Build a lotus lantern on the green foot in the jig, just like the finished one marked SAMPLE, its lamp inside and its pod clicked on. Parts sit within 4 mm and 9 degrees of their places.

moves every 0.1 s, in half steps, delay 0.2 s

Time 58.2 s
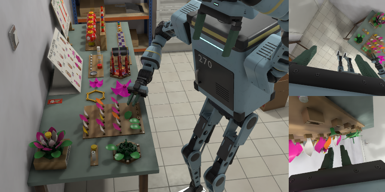C536 R482758583463533413592500461020e531693684 L546598439483598489447500585110e615592455

R507474514
hold
hold
hold
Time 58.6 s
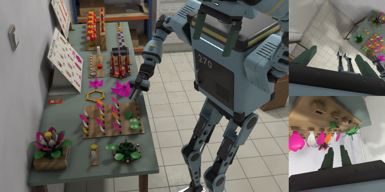C536 R483752588463533413592500461020e532685688 L546598439483598489447500585110e615592455

R493508488519500491534
R490514477538500483500
R491516473547498479500
R492518477552498476500e476530475
R491516481556500476500e458534462
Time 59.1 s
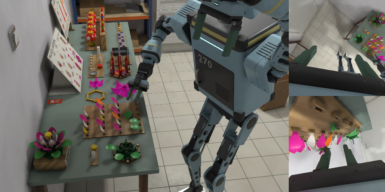C536 R482754585466547418592500461044e531687687 L546598439483598489447500585110e615592455

R491516485558502476500e448542447
R493516488558500476500
R495516486558500476500
R493512486558500476500
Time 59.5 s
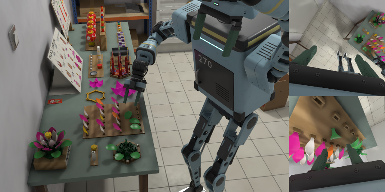C536 R480757581477579444592500461054e524694680 L546598439483598489447500585110e615592455

R493512486561500473500
R493512486568498470500
R492510483570498469500
R491510479565500472500e437502355
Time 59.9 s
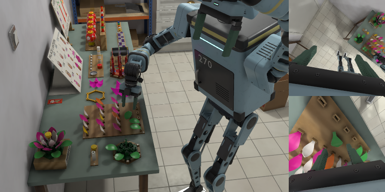C536 R479760578493598482592499461054e511706659 L546598439483598489447500585110e615592455

R494514478558500476500e441478373
R493510488537500487500e463478420
R497504497514500495500e487490470
hold
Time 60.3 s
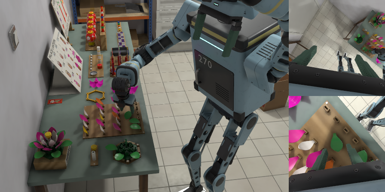C536 R477763573514593533592499462054e496706625 L546598439483598489447500585110e615592455

hold
R501508502
R504516507e497496510
R505524512e494492513
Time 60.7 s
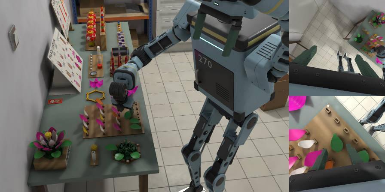C536 R477763573515592535592499462054e496706625 L546598439483598489447500585110e615592455

R505528512e493490513
R504524509e494490509
R502518507e497492505
R501510502
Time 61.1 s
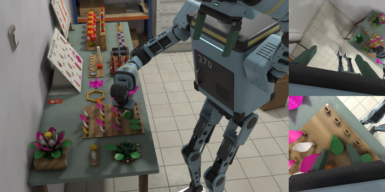C536 R478769575515592535592499462054e495704627 L546598439483598489447500585110e615592455

R501506502500502500500
hold
hold
R500500500500500500496
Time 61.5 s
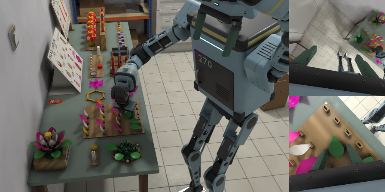C536 R478771576515592535592499461054e495704628 L546598439483598489447500585110e615592455

hold
R500500500500500500496
hold
R500500500500500500496
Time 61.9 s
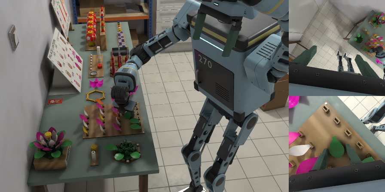C536 R478771576516592535592499461050e495704628 L546598439483598489447500585110e615592455

hold
R500500500500500500496
hold
hold
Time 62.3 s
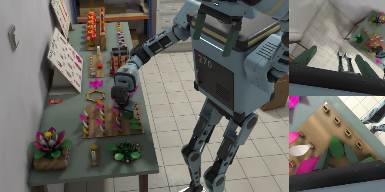C536 R478771576516592535592499461041e495704628 L546598439483598489447500585110e615592455

R500494500
R500488500500500500496
R500482500
R500480500e490486506
R500486500e491486504
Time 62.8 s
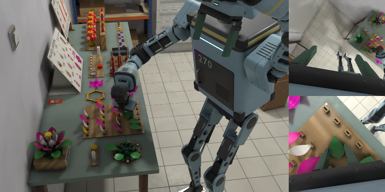C536 R478769576515592535592499461041e494703628 L546598439483598489447500585110e615592455

hold
hold
hold
R499474487496474501500e485480502
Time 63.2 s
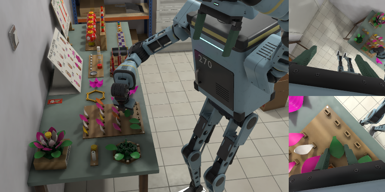C536 R478767576516592535592499461041e493701629 L546598439483598489447500585110e615592455

R498450475489446503500e475460502
R500452463485420502500e477462500
R502472453482404499500
R506488446481396495500
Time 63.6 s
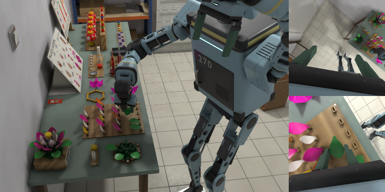C536 R478760572505594532599499486041e490697629 L546598439483598489447500585110e615592455

R505490441481394493500
R507494442482394489500
R511498443485394486500
R513498443488394482500
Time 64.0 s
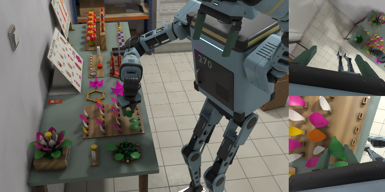C536 R480757559490599513574499568041e487692628 L546598439483598489447500585110e615592455

R513500443491394481500
R514500446495392480500
R516502448499392479500
R515500450503394480500
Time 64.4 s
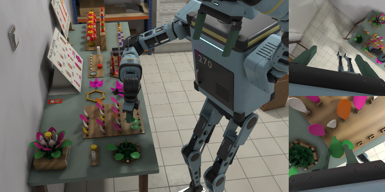C536 R482757549497600501514499599041e486689625 L546598439483598489447500585110e615592455

R515500452507394481500
R513502452510392484500
R510506453514398487500
R510512453511422490500
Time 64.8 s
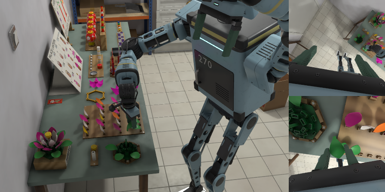C536 R485757538509599507439500579041e484687611 L546598439483598489447500585110e615592455

R509516459507452496500
R506512477504476499500
hold
hold
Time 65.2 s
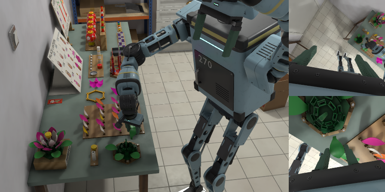C536 R488760529509598519408501540041e487686594 L546598439483598489447500585110e615592455

hold
R493502486498502501500
R488504476
R491504481
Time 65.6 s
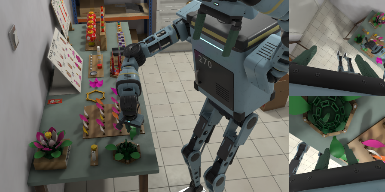C536 R487760528508598519408500538041e488686592 L546598439483598489447500585110e615592455

R496506493
R498508499
R499510502
R500508500
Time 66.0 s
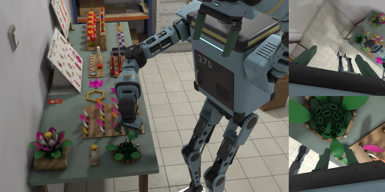C536 R486761525508598518408500539041e489686589 L546598439483598489447500585110e615592455

hold
hold
hold
R500506500
R500510500498500499510
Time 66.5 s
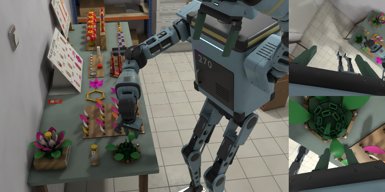C536 R486763525508598518408500539041e489687588 L546598439483598489447500585110e615592455

R500510500500500500508
hold
hold
R500496500
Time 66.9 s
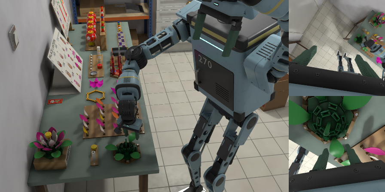C536 R486764525508598518408500539049e490688588 L546598439483598489447500585110e615592455

R501488498
R499478496
R497468495
R496458493
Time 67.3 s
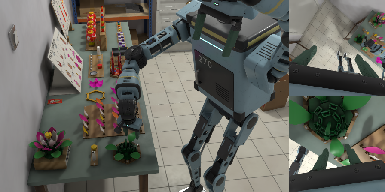C536 R486762525508598518408500539049e489687588 L546598439483598489447500585110e615592455

R497440495
R500424500
R499416502
R500416500
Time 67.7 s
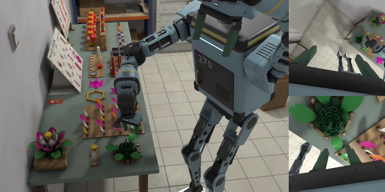C536 R485752524508598518408500539049e488683588 L546598439483598489447500585110e615592455

R500416500
R500422500
R500452500500500500500
hold
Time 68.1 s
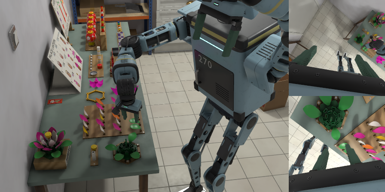C536 R485733524508598518408500539049e484674590 L546598439483598489447500585110e615592455

R500500500
hold
B501500500
B510500500
B525500500
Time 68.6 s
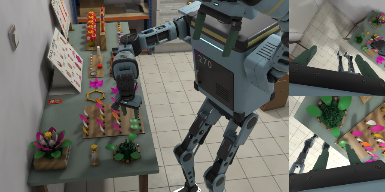C536 R485729524508598518408500539049e483671591 L546598439483598489447500585110e615592455

B539500500
B548500500
B547500500
B538500501
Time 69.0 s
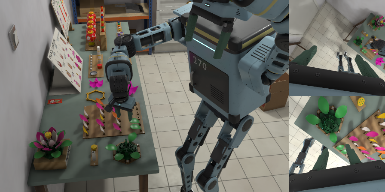C536 R475729518507598518408500539049e476671586 L537598433482598489447500585110e607592450

B521500501
hold
hold
hold
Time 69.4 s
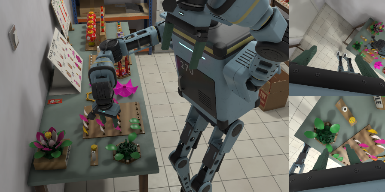C536 R462730510508598518408500539049e462671577 L524598425483598490447500585110e593592442

hold
hold
hold
hold
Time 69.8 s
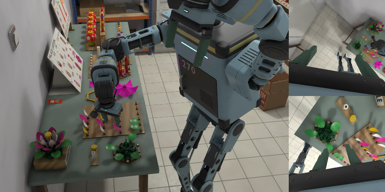C536 R464729510508598518408500539049e462671577 L525598426483598489447500585110e594592442

hold
hold
hold
R515518529498520501507
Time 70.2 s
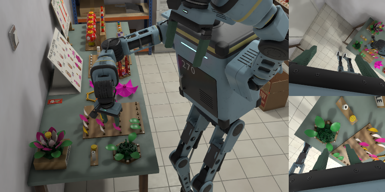C536 R464729510507598518408500539049e462671577 L525598426483598489447500585110e594592442

R532536560495542503500
R539548579495570505500
R539548579492592506500
R541550579492602506500
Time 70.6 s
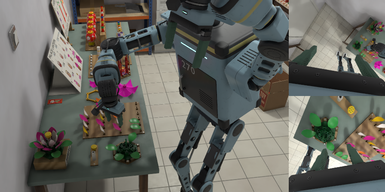C536 R468734518509599514418499557056e461674585 L525598425483598490447500585110e594592442

R541550581494604507500
R541550581497604510500
R540552583499606510500
R538552583501604511500
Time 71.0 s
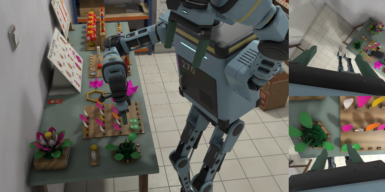C536 R478746538508600501489500599056e462684613 L525598426483598489447500585110e594592442

R535550580504596509500
R530546566503568505500
R523540547501538502500
R512524526501516502500
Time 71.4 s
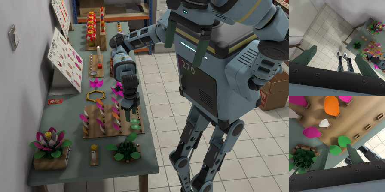C536 R485756553502600500549499587056e467689626 L525598426483598489447500585110e594592442

hold
hold
hold
R501526498499500498500
R502548499499500496500
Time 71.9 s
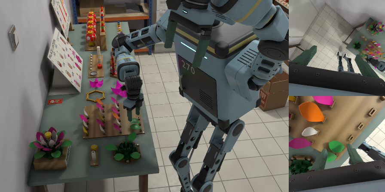C536 R487760558500600500558500581056e470691632 L525598426483598489447500585110e594592442

R502546501
R500530500500500500460
R500514500500500500460
R500504500500498500460
